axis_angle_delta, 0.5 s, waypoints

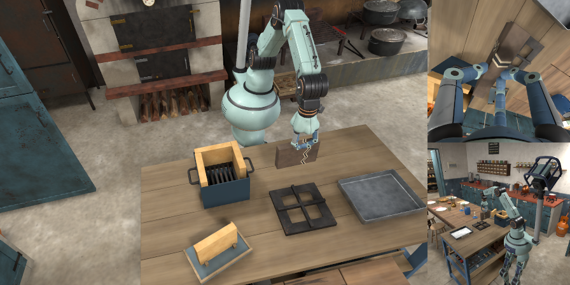R -50 -576 277, -1 1 -100, 1 -100 -1, 18, tips 0 -29 147, 7 9 142, -6 9 142. Base. Camera -434 -1235 1006, 7 72 -69, 98 -18 -8

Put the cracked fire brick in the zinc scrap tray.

position: 18.5 -4.1 -5.9; rotation: 0.08 -0.98 0.18 0.3; gripper: 0.3; thumb: 0.0 3.3 -1.8; index: 0.0 -2.1 -0.7; middle: -0.1 -2.1 -0.7
base: 0.0 0.0 0.0
